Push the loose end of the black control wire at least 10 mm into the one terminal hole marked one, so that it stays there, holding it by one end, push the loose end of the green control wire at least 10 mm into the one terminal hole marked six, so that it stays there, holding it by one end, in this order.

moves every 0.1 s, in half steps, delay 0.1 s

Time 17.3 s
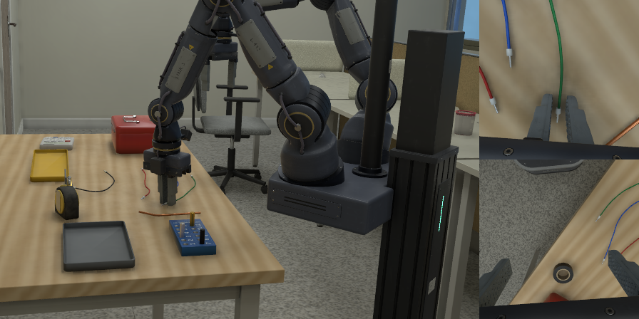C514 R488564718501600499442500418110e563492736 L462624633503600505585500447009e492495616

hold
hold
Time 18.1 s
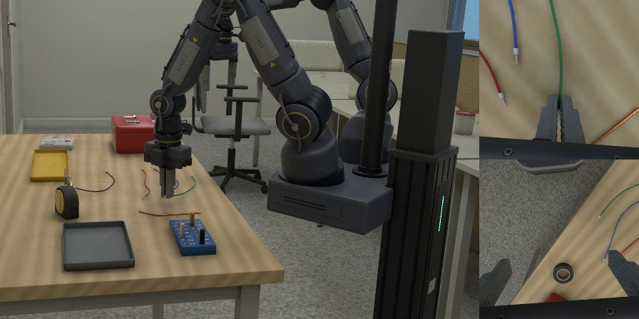C514 R488564718501600499442500418110e563492736 L461619634501600501585500447004e495493618

hold
hold
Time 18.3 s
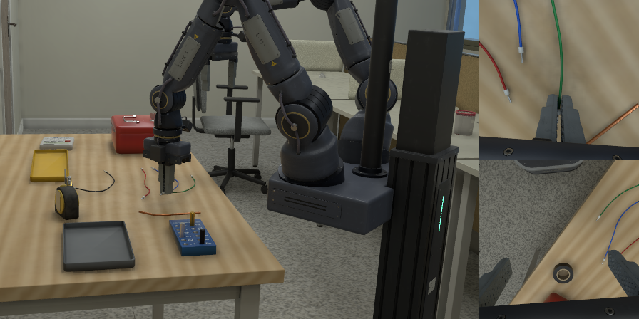C514 R488564718501600499442500418110e563492736 L461618634500600500585500447004e497491618

hold
L489486505500504500500
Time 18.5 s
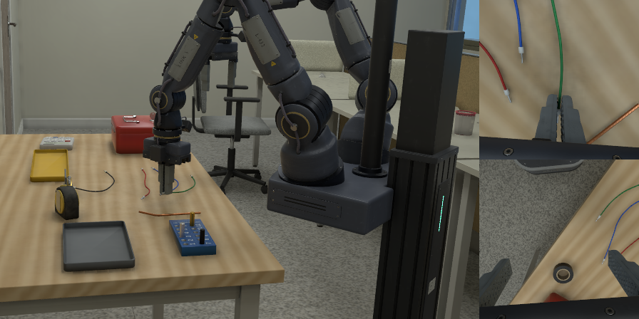C514 R488564718501600499442500418110e563492736 L461618634500600500585500447004e497492618

L475470513500508500500
L453450524500514500500
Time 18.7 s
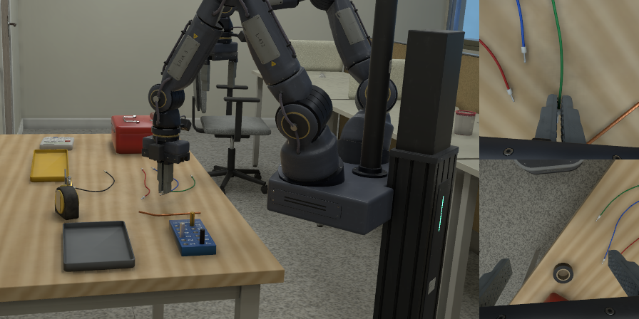C514 R488564718501600499442500418110e563492736 L459616635500600500584500446004e497491618

L436440531501520502500
L421432537501526502500
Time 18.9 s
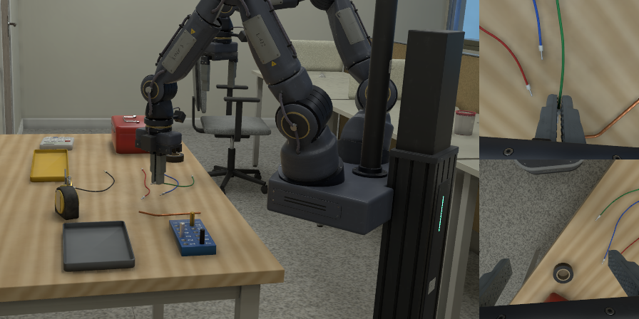C514 R488564718501600499442500418110e563492736 L454611638500600500581500441004e498491618

L411430540500532500500
L406436541500536500500
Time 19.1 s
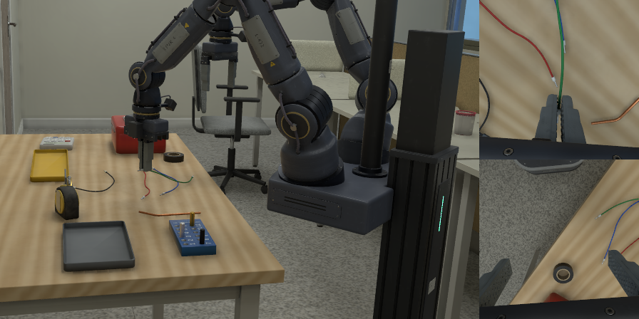C514 R488564718501600499442500418110e563492736 L445604641500600500575500433004e498491618

L402444542500540500500
L398458543500540500500
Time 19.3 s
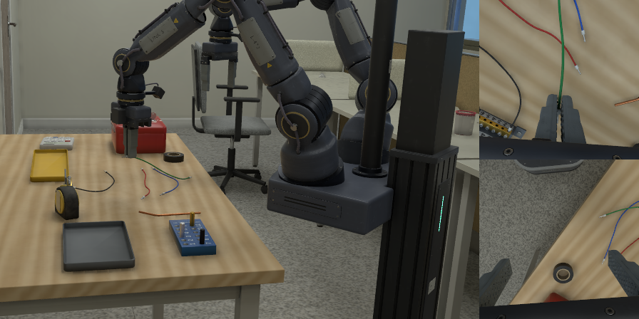C514 R488564718501600499442500418110e563492736 L432596647500600500562500421004e492494621

L396476544500538500500
L398510543501538502500
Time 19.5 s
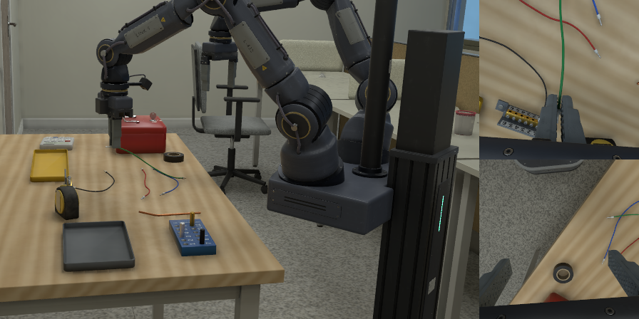C514 R488564718501600499442500418110e563492736 L424594650501600500553499416004e489496623

L412546542501536502500
L440576530501530502500
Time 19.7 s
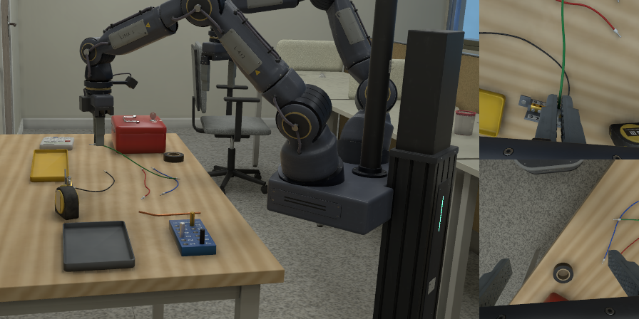C514 R488564718501600499442500418110e563492736 L414596655501600500541500409004e482503627

L468590519501524502500
L488586510501516502500
